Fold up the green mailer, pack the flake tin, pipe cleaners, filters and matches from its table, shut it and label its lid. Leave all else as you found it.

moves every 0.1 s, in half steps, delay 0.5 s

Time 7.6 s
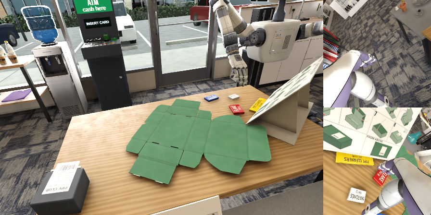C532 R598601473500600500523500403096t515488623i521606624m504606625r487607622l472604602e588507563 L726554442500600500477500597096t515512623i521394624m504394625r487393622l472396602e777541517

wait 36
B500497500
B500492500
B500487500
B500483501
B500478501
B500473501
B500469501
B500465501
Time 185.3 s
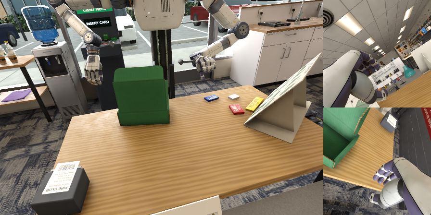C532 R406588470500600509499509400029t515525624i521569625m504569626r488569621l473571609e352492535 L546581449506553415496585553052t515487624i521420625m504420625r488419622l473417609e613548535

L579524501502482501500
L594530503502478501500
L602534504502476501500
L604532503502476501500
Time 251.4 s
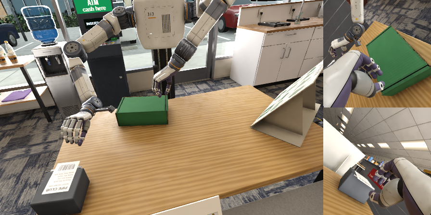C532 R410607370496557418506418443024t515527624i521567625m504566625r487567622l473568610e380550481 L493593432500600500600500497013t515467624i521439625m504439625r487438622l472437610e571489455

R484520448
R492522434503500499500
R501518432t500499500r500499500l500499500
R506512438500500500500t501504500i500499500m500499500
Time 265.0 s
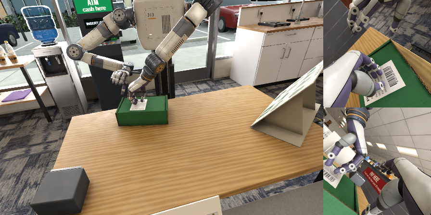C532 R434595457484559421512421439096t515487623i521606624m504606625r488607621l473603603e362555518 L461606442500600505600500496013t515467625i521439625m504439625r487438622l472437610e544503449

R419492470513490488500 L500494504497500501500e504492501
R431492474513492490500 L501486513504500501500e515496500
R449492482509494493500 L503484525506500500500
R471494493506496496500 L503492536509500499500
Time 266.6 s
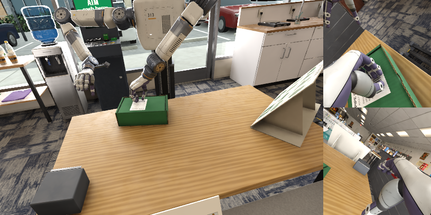C532 R399591445508577436510436424096t515487623i521606624m504606625r488607621l473603603e353512538 L461608451500600503600500495012t515467624i521439625m504440625r487438622l472437610e540500450

hold
Lt500503501
L501504498t500504501
L503480499
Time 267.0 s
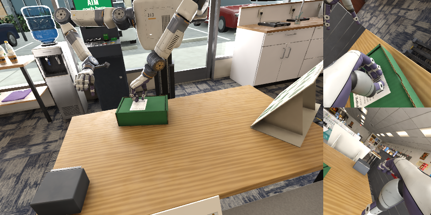C532 R398591445508577436510436424096t515487623i521606624m504606625r488607621l473603603e353512538 L461608451500600497600500496012t515466624i521439625m504439625r487438622l472437610e536496452

L514460497t500513501i500492501m500492500r500492500l501492500
L547456491500496506500t500521499i500481500m500480500r500480500l500481500
L581470485501494509500t500530499i500474501m500474500r500473500l498473499
L602482481502494512500t500533499i500464499m500470501r501471501l497469494
L605492479502494512500t500525498i500472498m500478501r500474500l500479494
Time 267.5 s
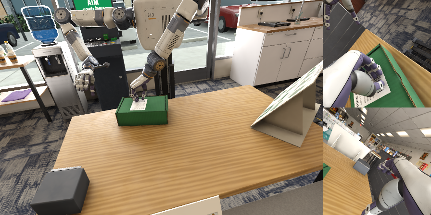C532 R399591445508577436510436424096t515487623i521606624m504606625r488607621l473603603e353512538 L462608451500600497600500495013t515467625i521439625m504439625r487438622l472437610e535495452

L604496481502492512500t500515498m500481499r500482499l502488494
L602498482503492510500l502494497
L602496482503494510500r500496499
L604496481502494512500t500501500
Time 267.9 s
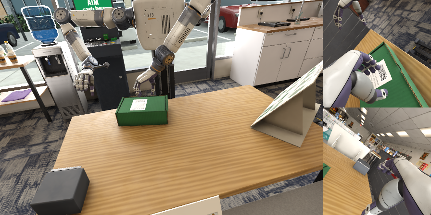C532 R398591445509577436510436424096t515487623i521606624m504606625r488607621l473603603e353512538 L473600449496600496600504498059t515491625i521418626m504417626r487416622l471414610e548490452

L607496480502492512500m500499500e644572581
L605496479500492511500
L605496479501492509500
L595496482503494510500
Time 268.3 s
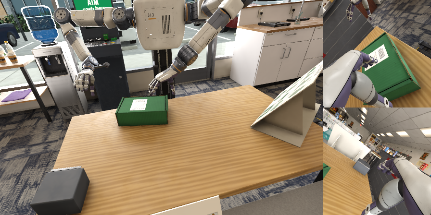C532 R398591445509577436510436424096t515487623i521606624m504606625r488607621l473603603e353512538 L495599445488599497599512504096t515512623i521399626m504395625r487394622l472399604e580497455

L577496485501494509500
L554498489500496506500
L526498495501498503500
L507500499
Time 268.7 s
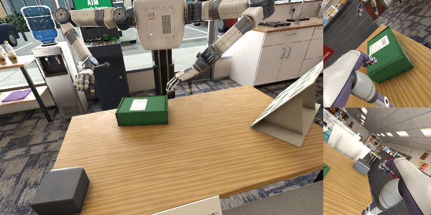C532 R399591445509577436510436424096t515487623i521606624m504606625r488607621l473603603e353512538 L517598441479598496597521509096t515512623i521399626m504394625r487393622l472397603e609511471

hold
hold
hold
hold
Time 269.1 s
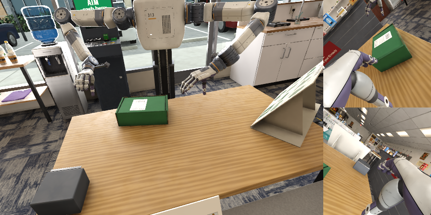C532 R399591445508577436510436424096t515487623i521606624m504606625r488607621l473603603e353512538 L531597439474597496596526512096t515512623i521399626m504394625r487393622l472397603e622519486

hold
hold
hold
hold
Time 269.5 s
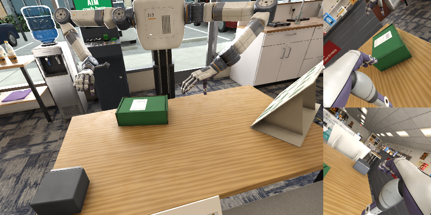C532 R398591445508577436510436424096t515487623i521606624m504606625r488607621l473603603e353512538 L531597439474597497596526512096t515512623i521399626m504394625r487393622l472397603e622519487

hold
hold
hold
hold
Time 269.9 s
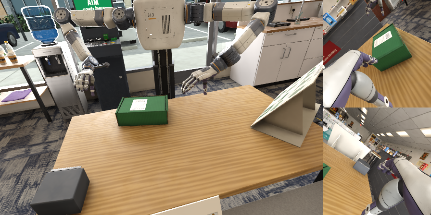C532 R399591445508577436510436424096t515487623i521606624m504606625r488607621l473603603e353512538 L531597439474597497596526512096t515512623i521399626m504394625r487393622l472397603e622519487

hold
hold
hold
hold
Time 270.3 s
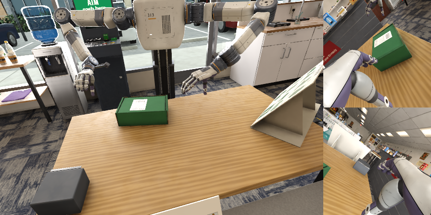C532 R399591445508577436510436424096t515487623i521606624m504606625r488607621l473603603e353512538 L531597439474597497596526512096t515512623i521399626m504394625r487393622l472397603e622519487

done
